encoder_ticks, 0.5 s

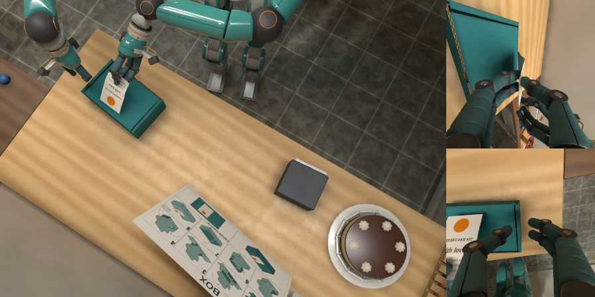R joints 64 71 -39 87 -98 101 -36, 502 -391 134, 4 -2 -100, -45 -89 -1, 25, tips 0 -22 146, 12 20 147, -12 20 147. L joints 92 1 -66 76 -148 75 68, 508 -261 159, 68 -35 -64, 57 -29 77, 0, tips 0 7 144, 12 -6 146, -12 -6 146. Torso joints 483. Base. Camera 843 123 1105, -21 -5 -98, -21 98 -1
2778,2850,1602,3036,934,3199,1637,25,0,-22,146,12,20,147,-12,20,147,3095,2058,1302,2918,359,2899,2819,0,0,7,144,12,-6,146,-12,-6,146,483,0,0,2048

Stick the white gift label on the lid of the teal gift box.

2778,2851,1603,3036,935,3198,1637,25,0,-22,146,12,21,147,-12,21,147,3104,2041,1300,2896,360,2892,2820,0,0,-3,140,12,2,143,-12,2,143,482,0,0,2048
